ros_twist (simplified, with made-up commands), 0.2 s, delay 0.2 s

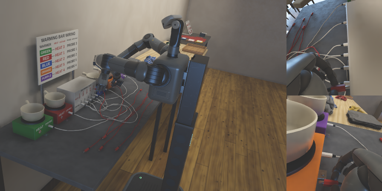R 551 -351 28, 36 -6 -93, -33 -94 -6, 0, tips 16 35 107, 25 56 109, 6 45 64, -14 43 56. L 552 -66 92, 30 -14 -94, 44 -86 27, 0, tips 17 -33 108, 25 -54 110, 6 -45 63, -14 -43 56. Base. Camera -207 1378 827, 25 -88 -41, -93 -33 13

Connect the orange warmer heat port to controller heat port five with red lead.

right_twist: {linear: {x: 0.012, y: 0.000, z: 0.000}, angular: {x: 0.01, y: 0.03, z: 0.00}}
right_gripper: {position: 0.000}
right_thumb: {thumb_x: 0.000, thumb_y: 0.000, thumb_z: 0.000}
right_index: {index_x: 0.000, index_y: 0.000, index_z: 0.000}
right_middle: {middle_x: 0.000, middle_y: 0.000, middle_z: 0.000}
right_ring: {ring_x: 0.000, ring_y: 0.000, ring_z: 0.000}
left_twist: {linear: {x: -0.002, y: 0.000, z: 0.000}, angular: {x: -0.02, y: -0.06, z: -0.32}}
left_gripper: {position: 0.000}
left_thumb: {thumb_x: 0.000, thumb_y: 0.000, thumb_z: 0.000}
left_index: {index_x: 0.000, index_y: 0.000, index_z: 0.000}
left_middle: {middle_x: 0.000, middle_y: 0.000, middle_z: 0.000}
left_ring: {ring_x: 0.000, ring_y: 0.000, ring_z: 0.000}
cmd_vel: {linear: {x: 0.000, y: 0.000}, angular: {z: 0.00}}
